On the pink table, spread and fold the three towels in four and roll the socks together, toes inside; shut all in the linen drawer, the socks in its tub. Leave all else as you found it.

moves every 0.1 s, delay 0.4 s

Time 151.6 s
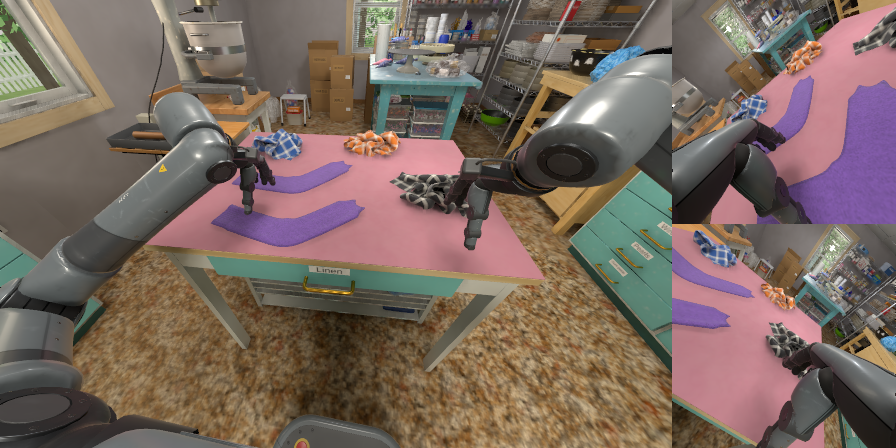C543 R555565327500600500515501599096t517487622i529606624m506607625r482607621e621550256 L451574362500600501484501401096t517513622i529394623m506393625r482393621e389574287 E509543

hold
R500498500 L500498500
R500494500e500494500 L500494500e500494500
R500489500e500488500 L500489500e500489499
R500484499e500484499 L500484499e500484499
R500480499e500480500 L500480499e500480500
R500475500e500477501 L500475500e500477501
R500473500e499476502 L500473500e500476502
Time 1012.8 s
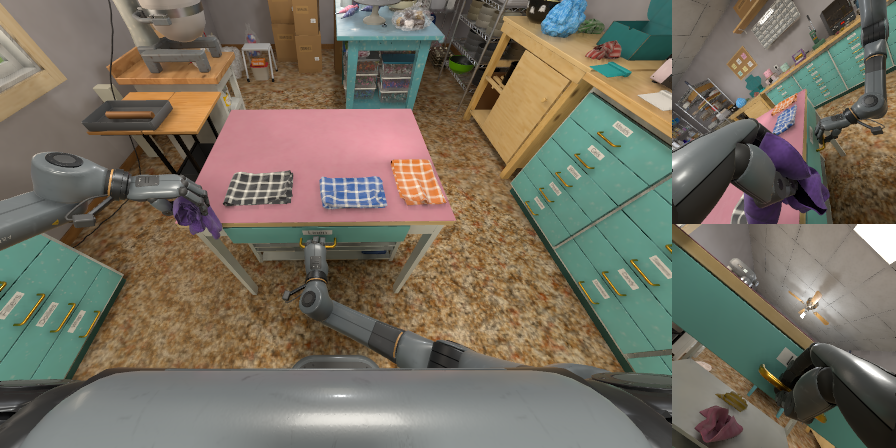C555 R478666348498571570498430571000t517545621i524554623m506553623r487556620e552618254 L410606341524597510411526461015t517469623i525437624m506438625r486442621e370542246 E500554

R500495492
R499495492
R499495492
R499495493
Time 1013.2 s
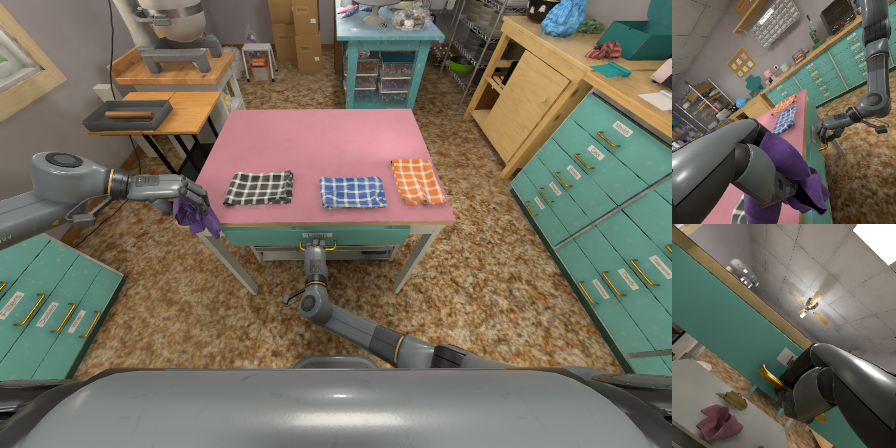C555 R478666345498571570498430571000t517545621i524554623m506553623r487556620e553618252 L410606341524597510411526461015t517469623i525437624m506438625r486442621e370542246 E500554

hold
Rt505524487i499484493m500494497
hold
hold
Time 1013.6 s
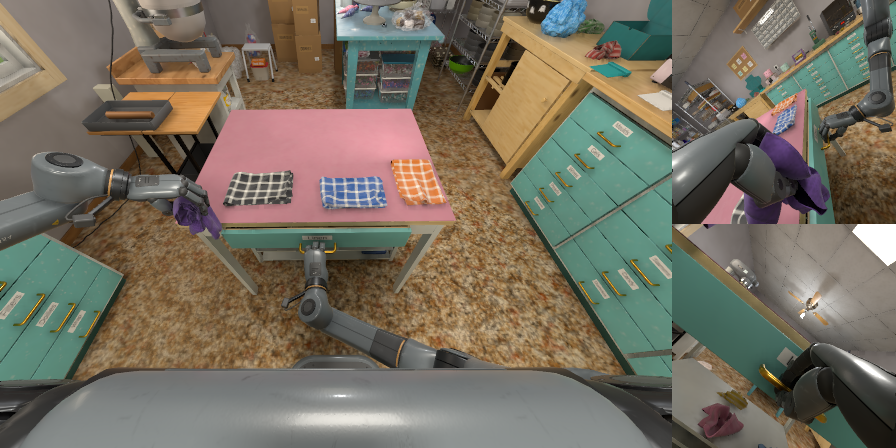C555 R478666343498571570498430571000t517545621i524554623m506553623r487556620e553618251 L410606341524597510411526461015t517469623i525437624m506438625r486442621e370542246 E500554

R499497494
R499498490
R499498487
R499498486
R500497485
R500497484i499483492r500497499
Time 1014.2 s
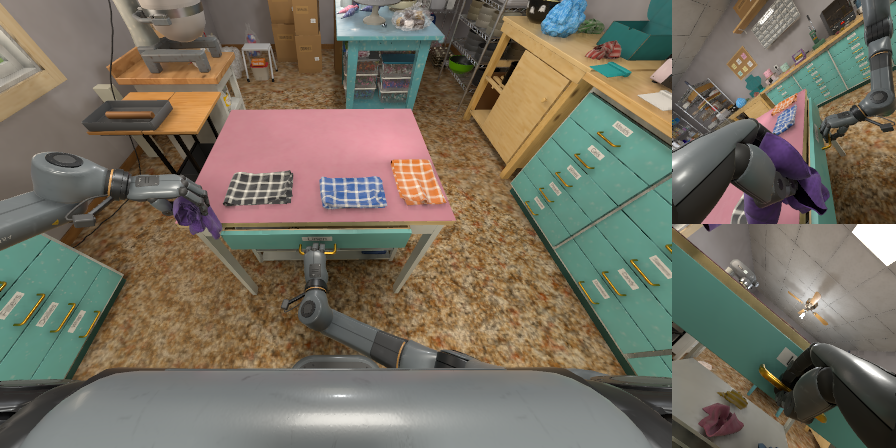C555 R478666341498571571498429571000t517545620i524554623m506552622r487556620e553618250 L410606341524597510411526461015t517469623i525437624m506438625r486442621e370542246 E500554

R499497483
R499497482t506523488
R499497482
R499497483
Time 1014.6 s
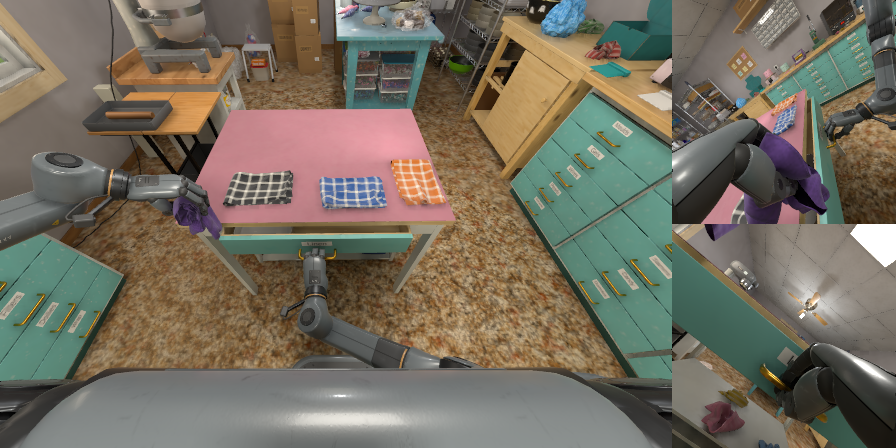C555 R478666336498571571498429571000t517546620i524554623m506552622r487556620e555619247 L410606341524597510411526461015t517469623i525437624m506438625r486442621e370543247 E500554

R499497483
R499497483
R499497483
R499497483
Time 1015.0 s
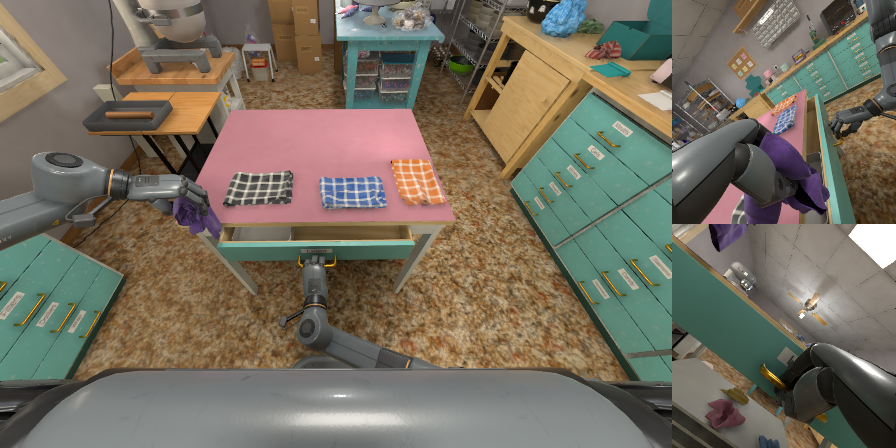C554 R478666330498571570498430571000t517546620i524554623m506552622r487556620e556619243 L410606341524597510411526461015t517469623i525437624m506438625r486442621e369543247 E500554

R499497483
R499497483
R499497483
R499497483
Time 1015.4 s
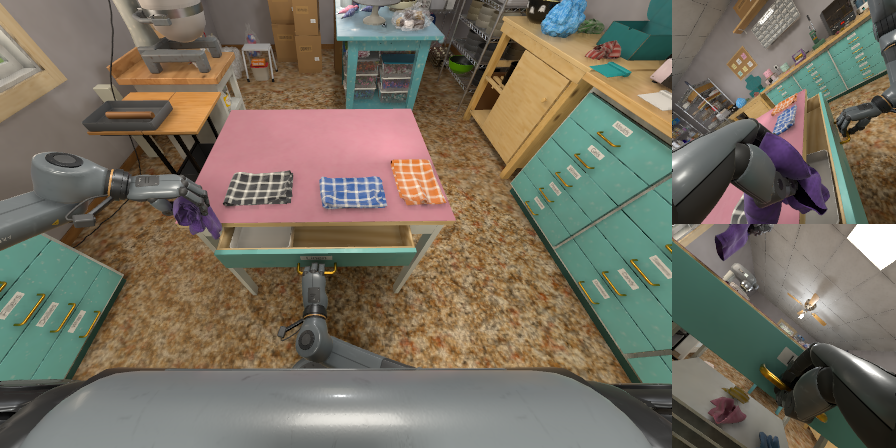C555 R478666323498571570498429571000t517546620i524554623m506552622r487556620e557619239 L410606341524597510411526461015t517469623i525437624m506438625r486442621e369543247 E500554

R499497485
R499497486
R499497487i499482491
R499497490
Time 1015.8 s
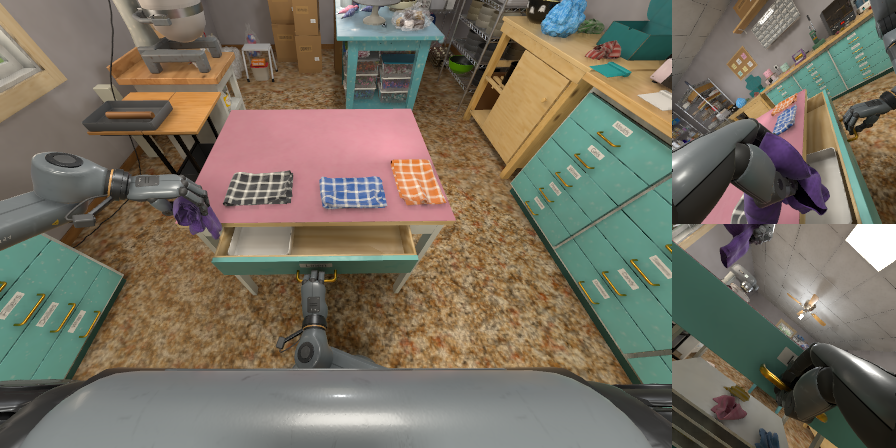C555 R478666317498571570498429571000t517546620i524554623m506552622r487556620e558619236 L410606341524597510411526461015t517469623i525437624m506438625r486442621e369543247 E500554

R498497494
R498497496
hold
hold
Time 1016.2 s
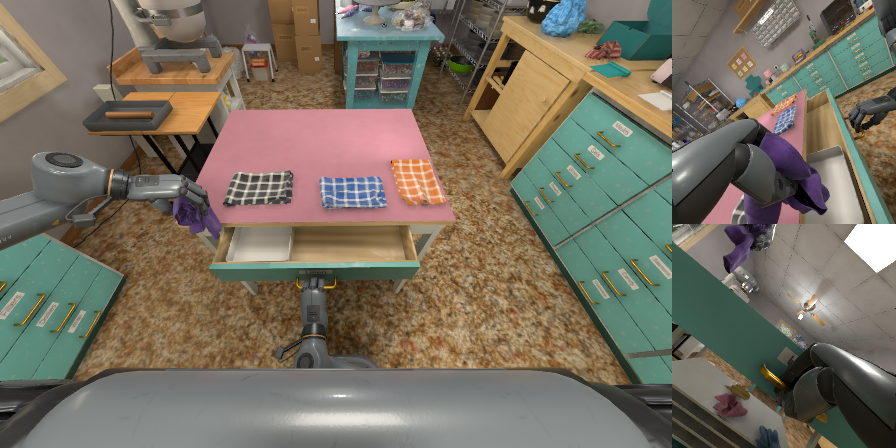C554 R478666312498571570498430571000t517546620i524554623m506552622r487556620e559619234 L410606341524597510411526461015t517469623i525437624m506438625r486442621e369542247 E500554

hold
R499496495
R499496493r500498499
R498497492t506523488
R498497492
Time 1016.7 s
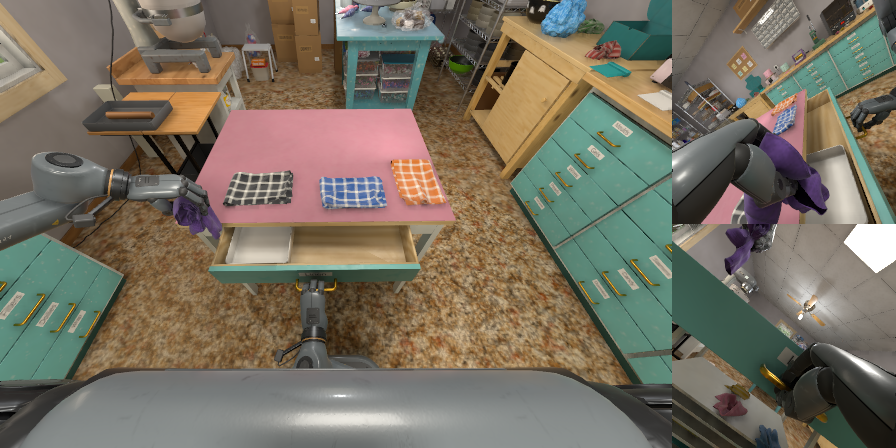C554 R478666311499571571498429571000t517546620i524554623m506552622r487556620e559619233 L410606341524597510411526461015t517469623i525437624m506438625r486442621e369542247 E500554

R499496491
R499496492t504524488i499483492r500498500
R498496492t504524487
R498496492
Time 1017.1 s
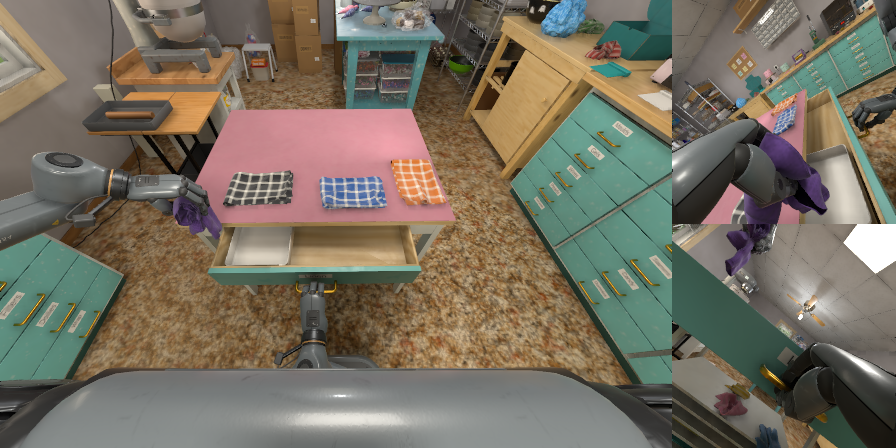C554 R478666309499571571498429571000t517546620i524554623m506552622r487556620e559619232 L410606341524597510411526461015t517469623i525437624m506438625r486442621e369542247 E500554

R499496492i499482491r500497499
R499496492
R499496492r500497499
R499496492
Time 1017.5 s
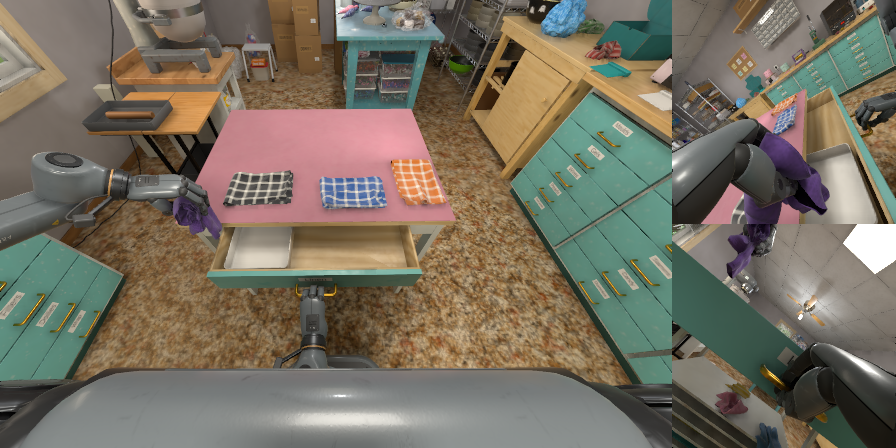C555 R478666306499571570498430571000t516546621i524554623m506552622r487556621e560619231 L410606341524597510411526461015t517469623i525437624m506438625r486442621e369542247 E500554

R498496492
R498496492
R499496491
R499496491
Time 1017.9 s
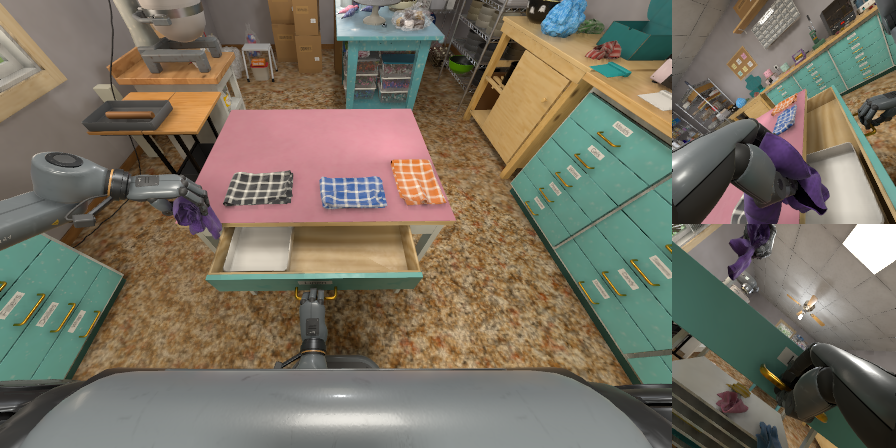C555 R478666304499571570498430571000t516546621i524554623m506552622r487555621e560619230 L410606341524597510411526461015t517469623i525437624m506438625r486442621e370542247 E500554

R498496492r500497499
R498496492r500497499
R499496492r500497499
R499496492r500497499
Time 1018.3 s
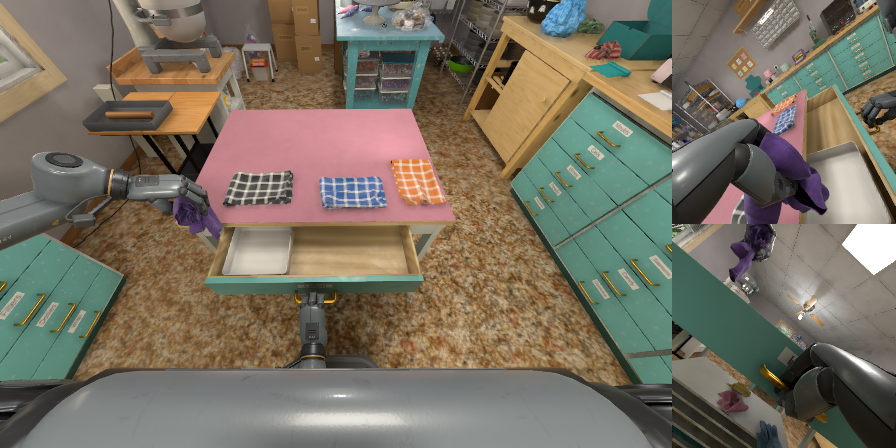C555 R478666301499571570498430571000t516546621i524554623m506552622r487555621e560619228 L410606341524597510411526461015t517469623i525437624m506438625r486442621e370542247 E500554

R498496492r500497499
R498496492r500497499
R499496491r500497499
R499496491t506525487r500497499
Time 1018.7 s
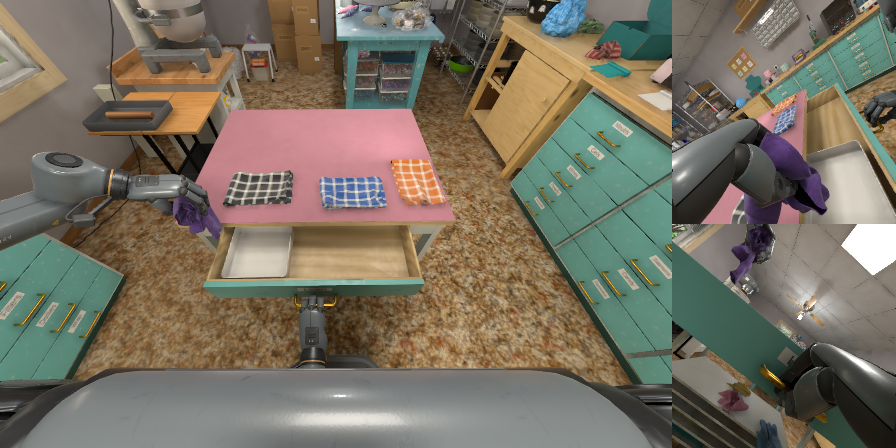C555 R478666299499571570498430571000t516546621i524554623m506552622r487555621e561618227 L410606341524597510411526461015t517469623i525437624m506438625r486442621e370542247 E500554

R498496492r500497499
R498496492r500497499
R498496492m500494497r500497499
R498496492t506525486
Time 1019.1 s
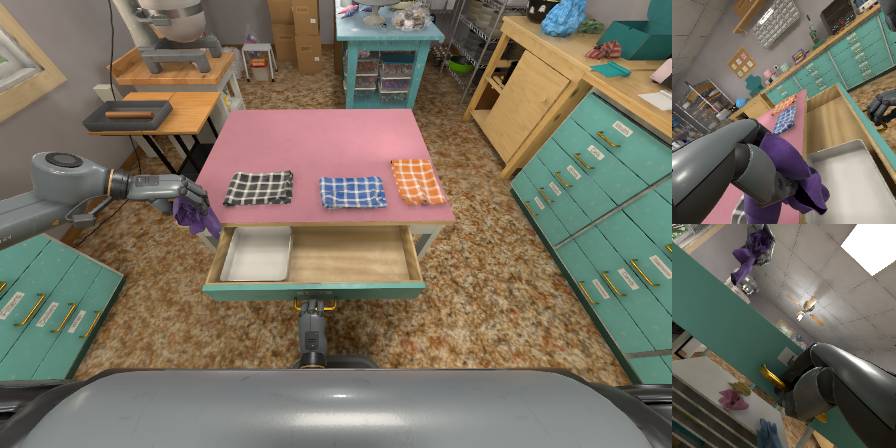C555 R478666296499571570498430571000t516546621i524554623m506552622r487555621e561618226 L410606341524597510411526461015t517469623i525437624m506438625r486442621e369542247 E500554

R498496492r500497499
R498496492
R498496492
R498496491
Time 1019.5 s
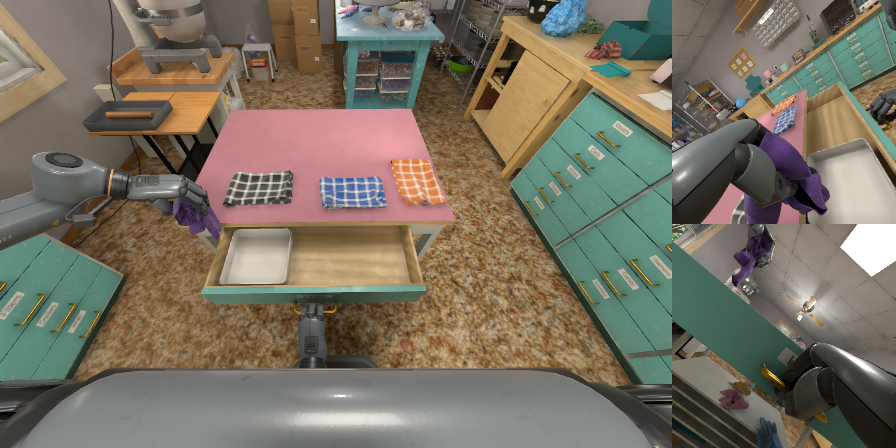C555 R478667294499571570498430571000t517546621i524554623m506552622r487555621e561618225 L410606341524597510411526461015t517469623i525437624m506438625r486442621e369542247 E500554

R498496491
R498496492
R498496492
R498496492
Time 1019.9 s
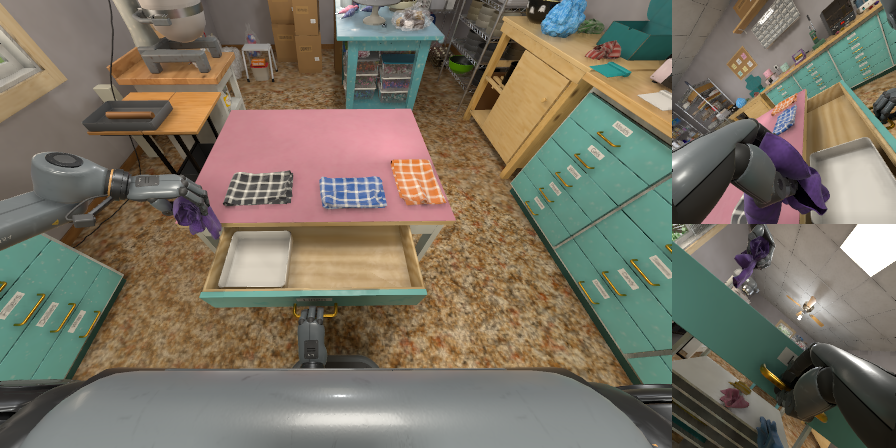C555 R478667292499571570498430571000t517546621i524554623m506552622r487555621e561618224 L410606341524597510411526461015t517469623i525437624m506438625r486442621e369542247 E500554

R498496492
R498496491r500497499
R498496491r500497499
R498496492r500497499
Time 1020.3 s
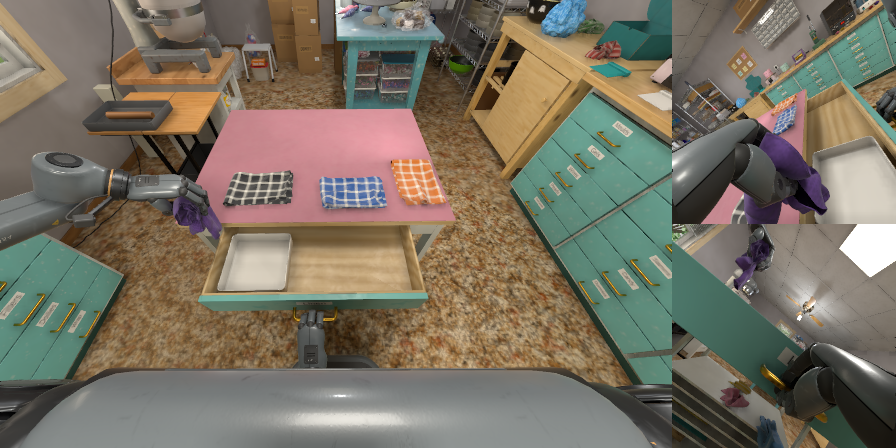C555 R478667289499571570498430571000t517546621i524554623m506552622r487555621e561618223 L410606341524597510411526461015t517469623i525437624m506438625r486442621e369542247 E500554

R498496492
R498496492
R498496492
R498496491
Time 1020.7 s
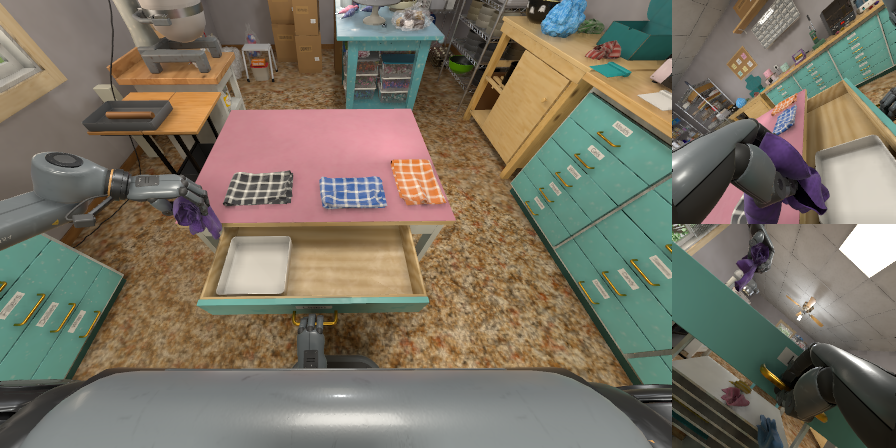C554 R478667287499571570498430571000t517546621i524554623m506552622r487555621e561617221 L410606341524597510411526461015t517469623i525437624m506438625r486442621e369542247 E500554

R498496491
R498496492i499482492
Rr500497499
R498496496r500497499
